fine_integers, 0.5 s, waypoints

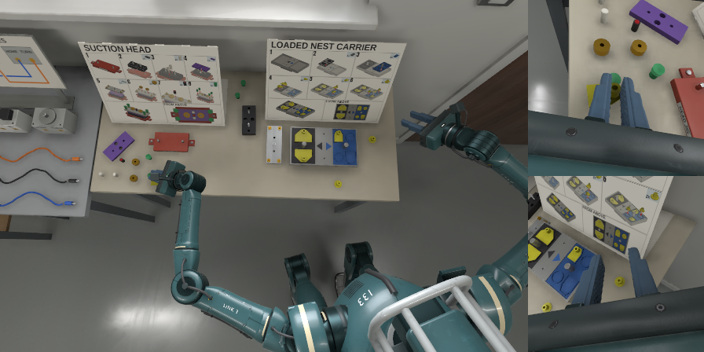R 566 -230 215, 69 40 -61, 51 -86 0, 30. L 592 600 44, 38 73 -57, 88 -47 -1, 12. Base. Camera 291 276 1095, 21 -4 -98, -20 -98 0
56588,-23043,21486,-25346,-6898,-12533,2981,59159,59981,4358,-20799,-12415,-10841,1241,0,0,0

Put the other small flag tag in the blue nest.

56602,-23025,21565,-25345,-6897,-12535,2981,58447,54423,11677,-22828,-9978,-11930,31,20,-8,4
